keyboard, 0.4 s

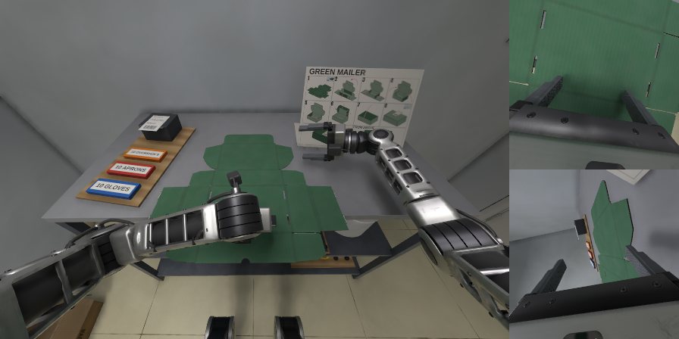R 171 355 471, -90 28 34, 28 96 -3, 110. L -23 417 213, -1 91 42, 100 0 1, 110. Base. Head 0 46. Camera 452, 0 72 70, 100 0 0

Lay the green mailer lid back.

R> a3 r3 w10 k1 j7 L> d1
